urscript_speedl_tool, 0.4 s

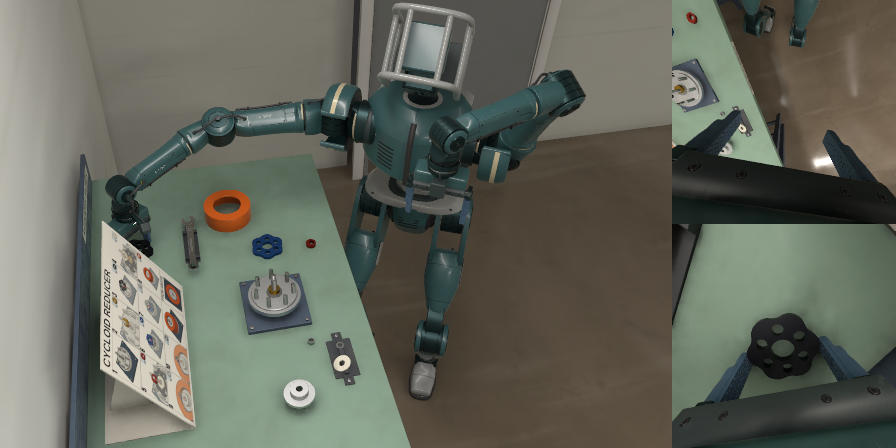R -511 1395 1376, 0 100 0, -52 0 -85, 89. L 248 1061 1178, 0 100 0, 96 0 -29, 110. Base. Camera 1408, 2 68 73, 100 -3 0

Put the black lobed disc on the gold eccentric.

speedl(in_tool([0.028, -0.004, -0.082, 0.00, 0.00, 0.04]), a=5) # right
rq_move(72) # right
speedl(in_tool([0.000, 0.000, 0.000, 0.00, 0.00, 0.00]), a=5) # left
rq_move(0) # left
set_base([0.000, 0.000, 0.000])
